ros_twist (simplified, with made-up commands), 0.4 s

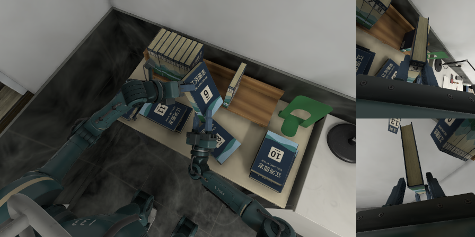R 549 -1 996, 86 37 36, -7 77 -63, 46. L 575 73 1079, 70 -41 -59, 7 -77 63, 25. Base. Camera 262 -112 1695, 30 24 -92, 49 -87 -7

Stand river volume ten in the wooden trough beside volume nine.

right_twist: {linear: {x: -0.100, y: -0.075, z: -0.048}, angular: {x: -0.10, y: 0.07, z: -0.07}}
right_gripper: {position: 0.062}
left_twist: {linear: {x: 0.020, y: 0.004, z: -0.009}, angular: {x: 0.12, y: -0.06, z: 0.00}}
left_gripper: {position: 0.000}
cmd_vel: {linear: {x: 0.000, y: 0.000}, angular: {z: 0.000}}
